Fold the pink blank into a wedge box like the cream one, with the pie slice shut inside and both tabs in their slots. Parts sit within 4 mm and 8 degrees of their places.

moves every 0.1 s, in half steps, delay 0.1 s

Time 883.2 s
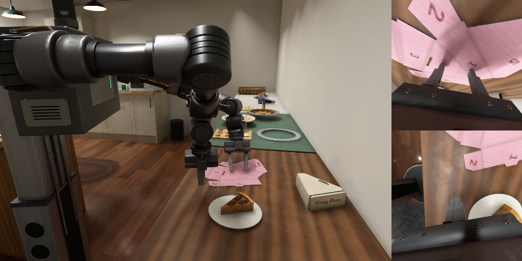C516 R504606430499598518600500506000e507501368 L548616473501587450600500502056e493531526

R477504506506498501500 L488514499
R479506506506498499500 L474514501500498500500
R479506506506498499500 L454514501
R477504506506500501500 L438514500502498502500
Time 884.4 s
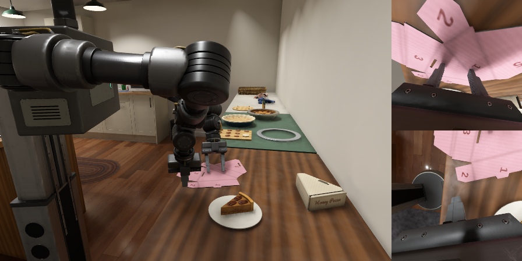C516 R489608433497595530600500510000e506508362 L519616472504586449600500507055e477539551

R478506504506498501500e497516490 L432514501502498500500e471512531
R477504506506498499500 L430514501e469512529
R476504504506498499500 L430514499502498500500
R476504504506498501500 L428514499
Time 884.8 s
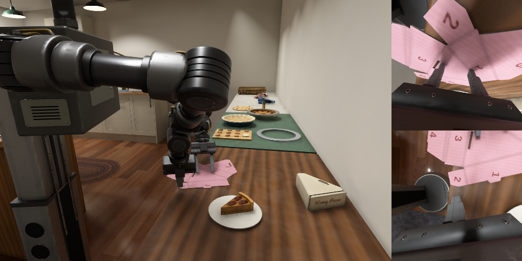C516 R484609434496594534599500511000e506511361 L507616472505586449600499509055e471541558

R479504506506500501500 L430514499502498502500
R477504506506498501500 L430514499
R476506504506498501500 L430514501502498502500
R478504504506498499500 L434514501
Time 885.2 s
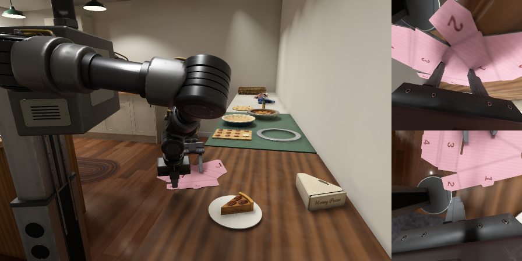C516 R480610435495592538599500512000e505515359 L495616472506586450599500511056e466543562

R477504506506498499500 L456514500
R477504506506498501500 L480514500
R486504503504500502500
hold
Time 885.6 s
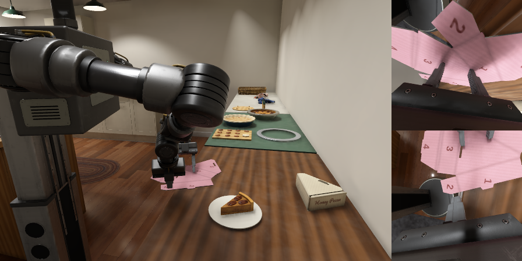C516 R475611436494591542599500513000e504518357 L490616472506586450599499511056e464544563

hold
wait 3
R504500500
hold
hold
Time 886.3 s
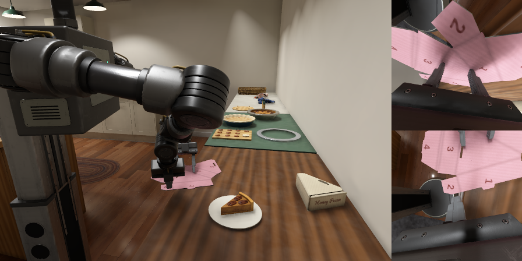C516 R476611436495591542599500513000e504518357 L490616472506586450599500511056e464544563

hold
R500502498 L486514501502506502500
R499500494 L480514502502510500500
R501500492
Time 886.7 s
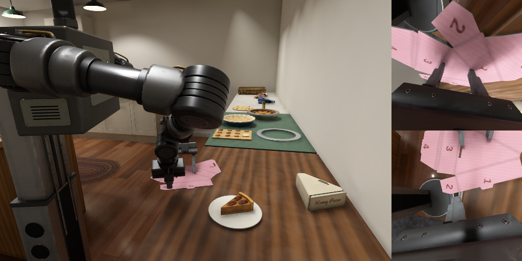C516 R476611435494591542599500513000e504519357 L489616472505586450600499508056e464544563

R501500494 L488514503
L492514503502500504500
hold
hold
R497520506500524500500e497524508
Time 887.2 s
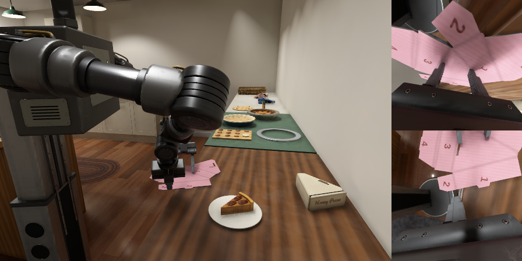C516 R476611435495591542599500513000e504518356 L489616472505586450600498508056e464544564

R493540513500544500500e492550517
R491554515500536500500e488560519
R498550518e487550515
R498534520e494532517
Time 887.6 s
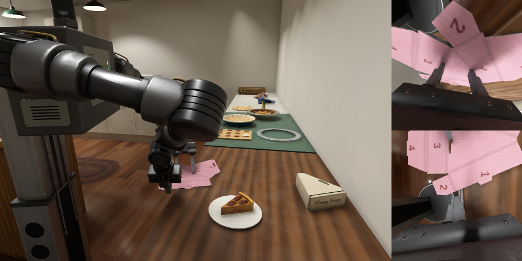C516 R475619437503591542600500491000e502529359 L489616472505586449600498508056e464544564

R498510522e500510520
R498484518e506490520
R499466512e510474515
R501460512502490500500e511462513
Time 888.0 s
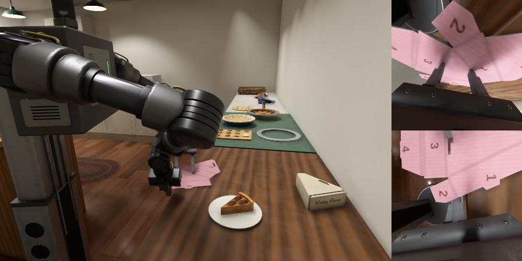C516 R474620440504591542600500492000e503528363 L489616472505586450600499507056e464544564

R504460518500478500500e514456517
R513464525498472498500e513452531
R521468532494472499500e514450541
R534472537492482499500
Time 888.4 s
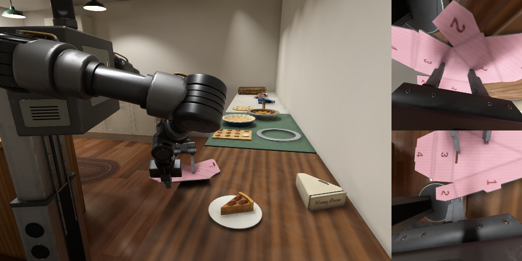C516 R475613443498591541600500506000e505519368 L489616472505586450600499508056e464544564

R536472543492492499500
R524480544492498499500
R508490543494500499500
R498500540496502500500
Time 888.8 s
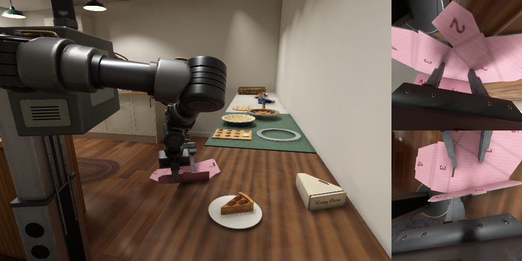C516 R480609451496594535599500512000e506513379 L489616472505586450600499507056e464544564

R498506536496500500500
R497510526
hold
R495496486
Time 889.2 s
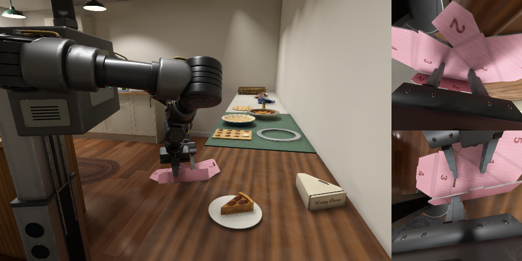C516 R480610457496595532599500512000e505514385 L489616472505586450600498507056e464544564

R486488459e507484467
R472496440502500500500
R462512441504500500500
R446526461
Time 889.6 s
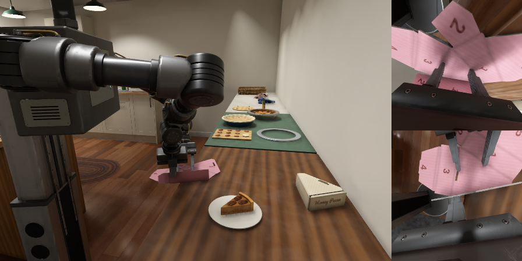C516 R476609448496594533599499512000e506514377 L489616472505586449600498507056e464544564

R439530492
R456516524496500500500
R486498542492500499500
R510488543488500499500
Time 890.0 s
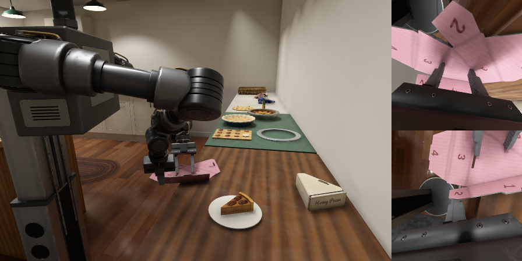C516 R466613448497594533599499512000e505518384 L489616472505586450600499507056e464544564

R524488536486500499500e494466563
R532486541488502499500e492462561
R535484545490502497500
R533488531488500497500
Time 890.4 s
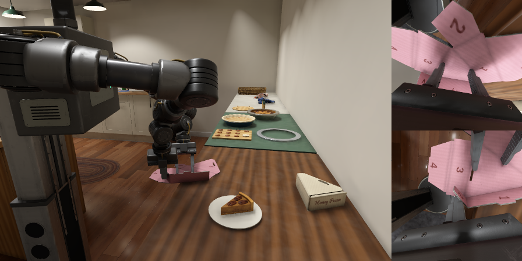C516 R470611456497597524599500512000e503512397 L489616472505586450600499507056e464544563

R533496509488500497500
R531502493488500497500
R527506487490500499500
R519508488492500499500
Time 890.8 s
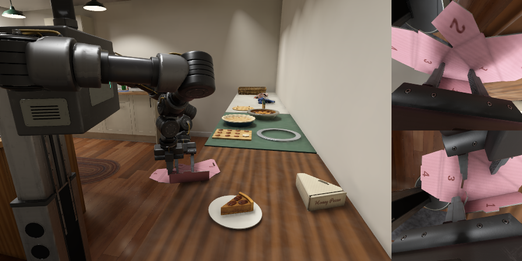C516 R475610458498599516599500512000e502509401 L489616472505586450600499508056e464544564

R509502491
R492480501502500500500
R479456508510500501500
R476438504516500502500
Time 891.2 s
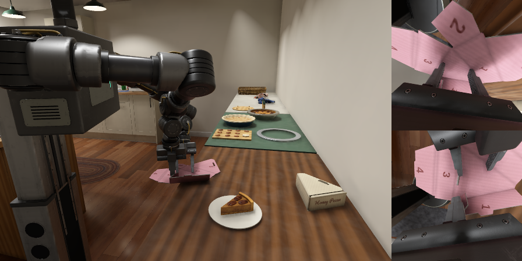C516 R476608457498599515599500512000e503507400 L489616472505586449600499508056e463544564

R483436496516500502500e514458460
R493458493510500501500
R498484498
hold
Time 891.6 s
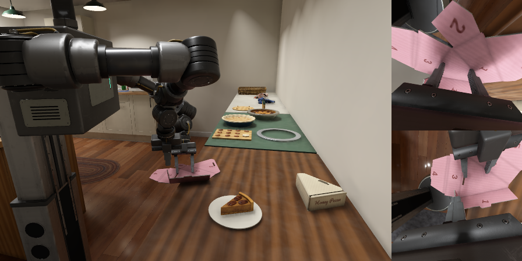C516 R473597456498597524599499512000e504501395 L489616472505586450600499508056e464544564

hold
hold
hold
R519504510508528499540 L494502503
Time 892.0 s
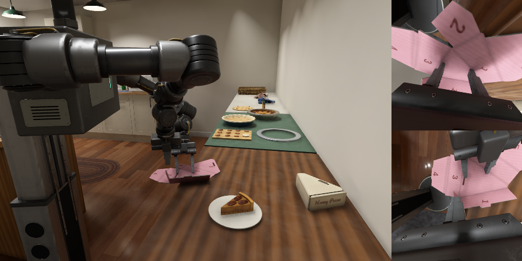C516 R473597457498597524599499512000e504501395 L489616472505586450600499508056e464544564

R538508522514558497540 L495490511502504502500
R549510527516572496540 L498480542504528502500
R549508529516572496534 L500474578506552499500
R549508527518572496500e494522517 L500480602508566497500e509434527
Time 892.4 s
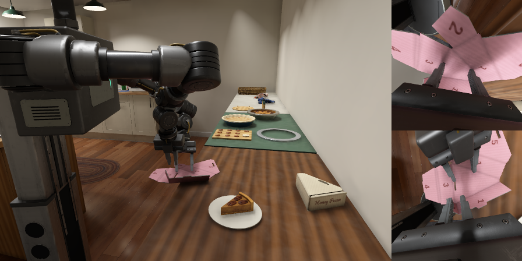C516 R480599461510595531596498474032e504506394 L488614478498587451600499495056e464538567

R545514526516568494500 L499488607508570497500
R530528521514544495500 L501496606508570499500
R516546517511516493500 L500504600508564499500
R509556513511502491500 L500504564506542499500
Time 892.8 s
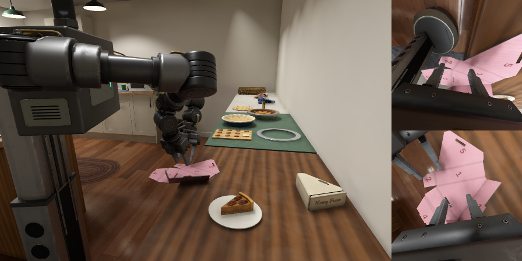C516 R488603466526591534579500439045e503514397 L488612499478590461586499449056e466528570

R507556511509500493500e493556489 L500502524504518500500
R503546508506500495500e493540495
R500536502e495528494
R498524500e496520496
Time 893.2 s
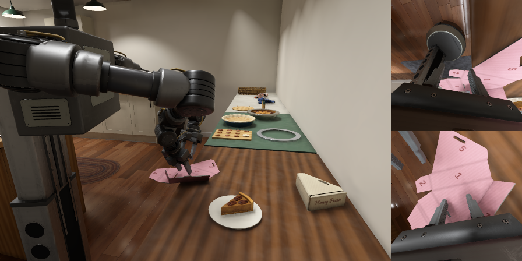C516 R489614468529588538579500439045e501523396 L488612505474590466579500438056e467527569

R500516500e498514496
R500510500e500508498 L500500500
R500508498e500504498
hold
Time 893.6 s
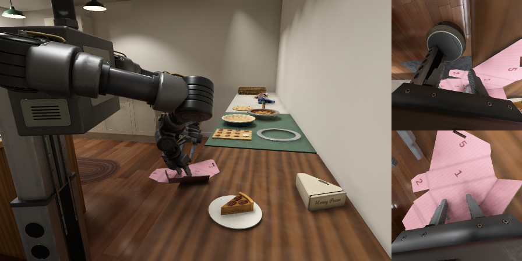C516 R489616468530587539579500439045e501524395 L488612505474591466579500439056e467527569

hold
hold
hold
hold
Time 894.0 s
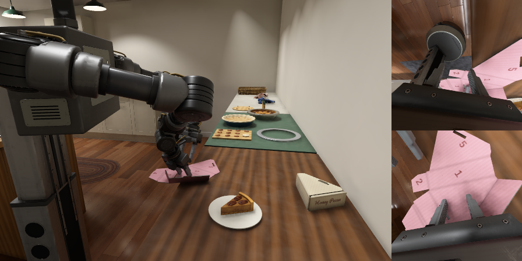C516 R489616468530587539579500439045e501524395 L488612505474591466579500439056e467527569

hold
L502500500
L504502498
hold
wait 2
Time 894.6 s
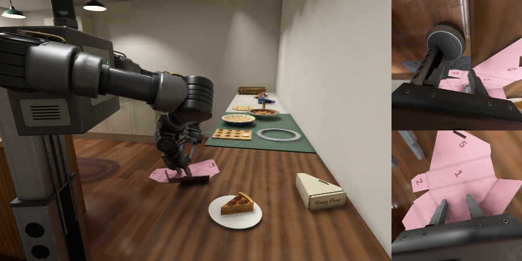C516 R489616468530587539579500439045e501524395 L488612505474591466579500439056e468527569

L489518495500476500500
L481538488500458500500
L479552486500466500500
L486550485500486500500
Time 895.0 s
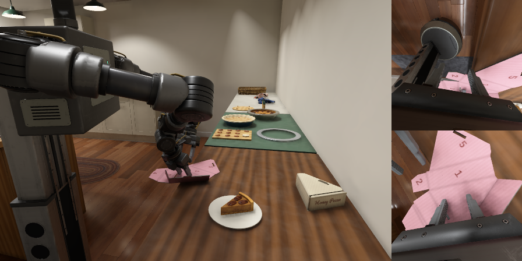C516 R489616468530587539579500439045e501524395 L485618503481591462589500455056e462532571

L490534481
L490510481
L491484487
L493466493500502500500
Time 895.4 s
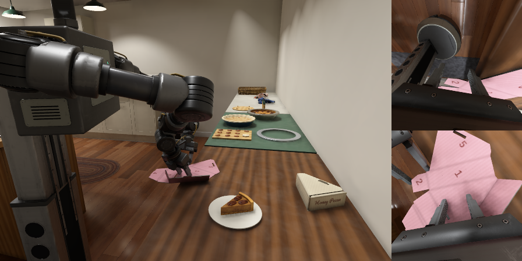C516 R489616468530587539579500439045e501524395 L483622499481591462590500456056e462535570

L495460492500512500500
L495464490500522500500
L495466486502528498500
L492470483506528495500
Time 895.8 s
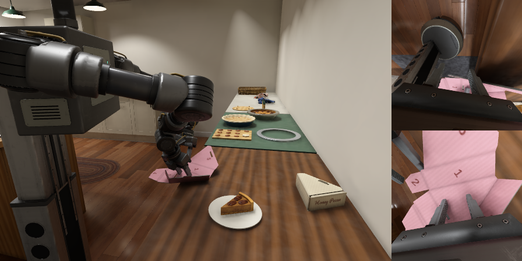C516 R489616468530587539579500439045e501524395 L482614498478591466584500446056e465531569

R500508500500500500500 L488470477508520495500
L483474474507510493500
L481478472509502491500e522488484
L483484474511500489500e530480479
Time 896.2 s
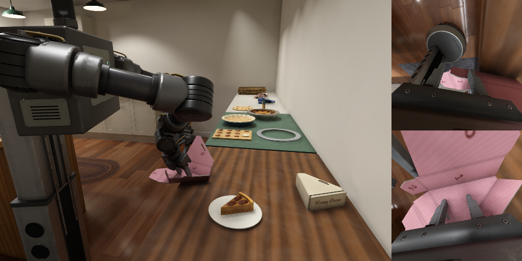C516 R489616468530587539579500439045e501524395 L479609494480594474579500439056e470529566

L488492479509500491500e530480477
L493498487508502495500e522488482
L507502509498502502500e497492506
L519506532489500509500e473490533
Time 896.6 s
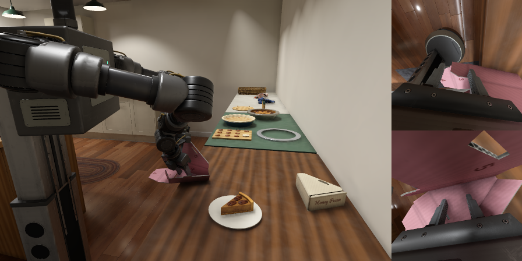C516 R489616468530587539579500439045e501525395 L477608492483596478579500438055e474526563

L519518550479500514500e454498547
L505528552476500518500
L483532536478500516500
L469524513483500512500
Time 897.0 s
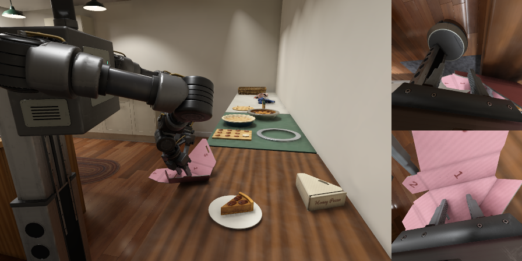C516 R489616468530587539579500439045e501524395 L478613501472589464579500439056e465527571

L467506487494500505500
L475488468506500497500
L490484459511500491500
L502486458511500491500
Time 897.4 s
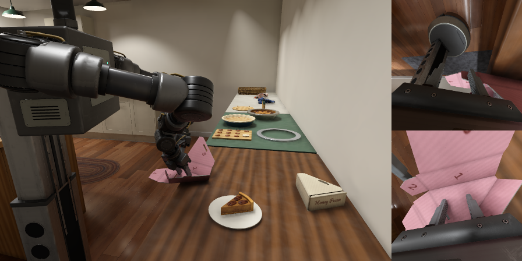C516 R489616468530587539579500439045e501525395 L473612497473590465579500439055e465528571

L507480451511500491500
L509476449511500491500
L516484460509500491500
L528496475507500493500
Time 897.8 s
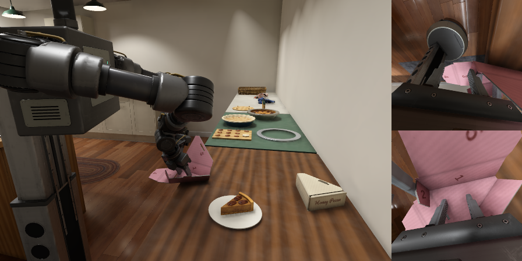C516 R489616468530587539579500439044e501524395 L474609488478594473579501439055e473528563

R498508500 L532502483505500493500
L535504484504500496500
L527506491
L516506500
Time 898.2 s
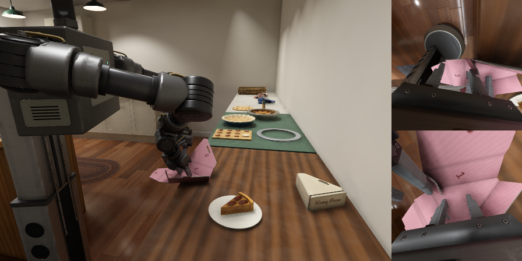C516 R489616468530587539579500439044e501525395 L480610485481595476579500439056e477528558

L485496512
R500508500 L460486518500498498500
R512508497 L459490514497492494500
R527508491 L477498506493486493500
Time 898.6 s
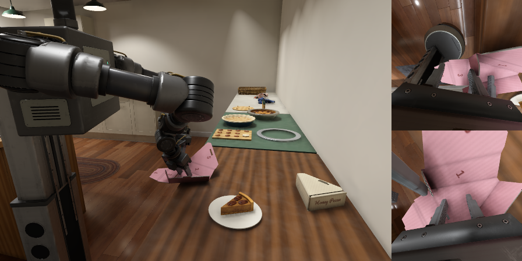C516 R489616468530587539579500439044e501525394 L475608488483595475580498440056e474528563

R553508485 L488504499491482491500
R570508481500498502500e511486465 L492506497491480491500
R580508478e511482465 L481510488491480493500
R576508480500498500500 L470512479491478495500
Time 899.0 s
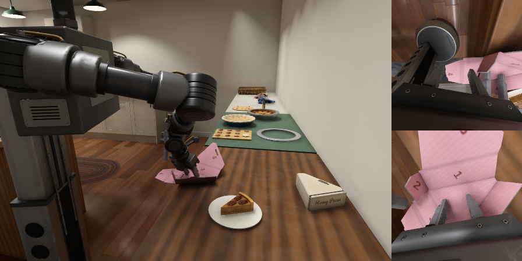C516 R501616465529587539580501440044e503521388 L471609487493594467587490452056e466531568

R545508487 L457512468492478497500
R516508494 L452514463494476499500e489534493
L448516459494476501500e494538484
L452514461494478501500
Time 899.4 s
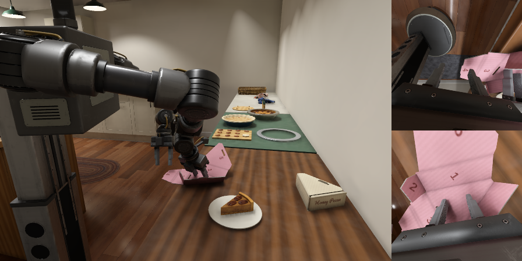C516 R506616463529587540580500440044e504521385 L462612480501593462594486468056e464538567

L469508473496486500500
L489502489498494500500
hold
hold
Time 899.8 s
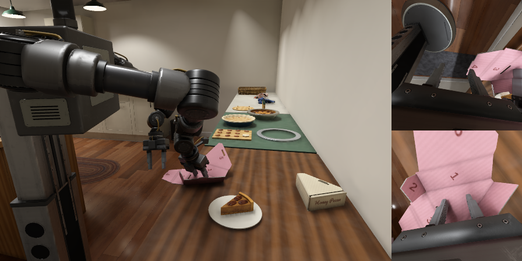C516 R506616463529587540580500440044e504521385 L457613476503592460596486475056e463542566

R504506500497500512500 L500524498500502500480
R504504500498502522500 L500544496
R504502500499500526500 L504556496
R504502498499498526500 L510550497498500496500
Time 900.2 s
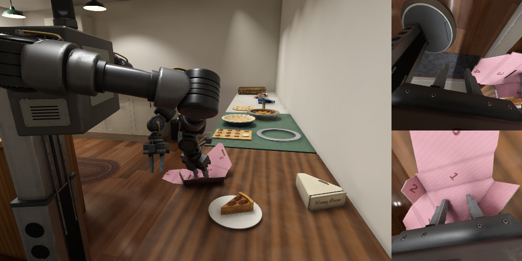C516 R507616464519590539579509440044e504520384 L457620476503592461595486474036e459546565

R504502498499498528500 L514546497497500494500
R504502498499498528500 L516538498499500494500
R502502498499496528500 L518522496497500492500
R502502498499496528500 L520508494497500488500
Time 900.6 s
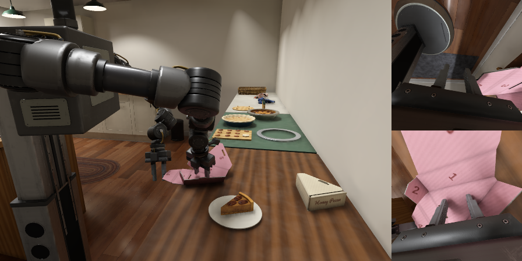C516 R507615463501593538577523441044e505519383 L460627475506591459595482474036e454551566

R502502498499494528500e499498510 L516492496497500486500
R500502500501494528500 L516480496496498484500
R500502500501494526500 L516474496494498484500
R498502500501494526500 L520472494495500486500
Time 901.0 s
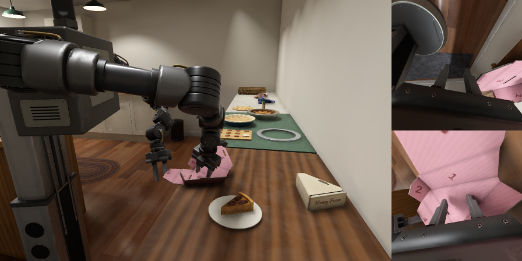C516 R508614463483591537574537444044e504519385 L463625474516589457592471475035e450552568

R498504500500494518500 L523470494497500488500
L527474491497500490500
R496506502 L535490490
L541506488500500498500
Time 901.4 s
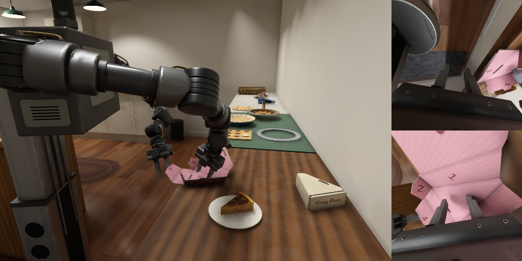C516 R508614463476590536572542445045e504519388 L468620473522587455590465475036e450551569

L539514490500500498500
L529516493498500496500
L521514494497500494500
L518508494497498492500
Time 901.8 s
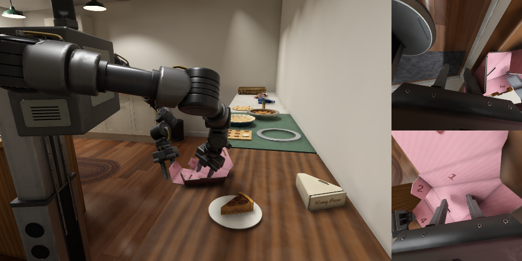C516 R508614463475590536572542445045e504519388 L474623471524586454589462475036e451552567

L514492497
L512480499500500498500e516484500
R496506502502500502500 L516470496
L518466494
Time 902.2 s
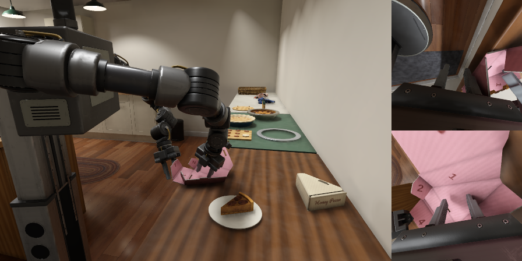C516 R508614463476590536573542445044e504519388 L476620471526585454588460476035e453551567

L521466492
L525468493
L529472493
L529476491
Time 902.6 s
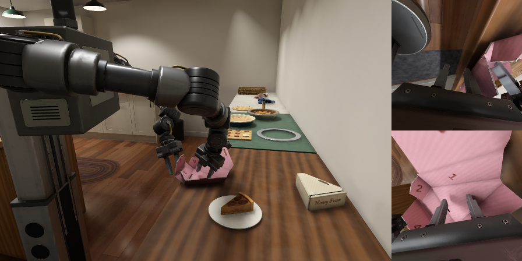C516 R508614463476590536573542445045e504519387 L480614470526585454588460476035e459547566

L525484491
L521488492
L518494494
hold
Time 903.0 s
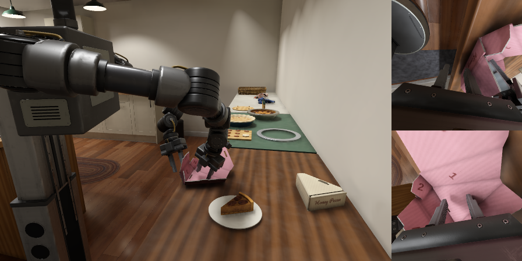C516 R508614463476590536573542445045e504519387 L484611468526585454588460475035e462545564

L496504500
L477512508
L446516523503500508500
L426514542506500520500
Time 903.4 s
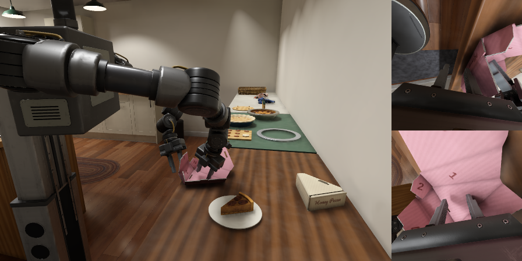C516 R508614463476590537572542445044e504519387 L479613470525586454589461475036e459546566

L445502572507500529500
L481492596509500533500
L507484610509500529500e483420554
L512480603506500520500
